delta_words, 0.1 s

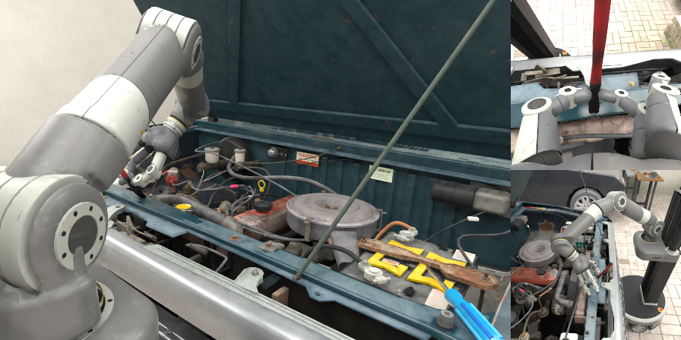R -318 279 915, -51 72 -46, -67 0 74, 10, tips 0 -19 158, 30 103 173, 0 14 161, -30 99 175. Camera 1228, 1 25 97, 100 -4 0

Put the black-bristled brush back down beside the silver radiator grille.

R left 7 up 20 away 6 tipaway 3 tipright 2 close 10t500515490i500505497m500478486r500500500
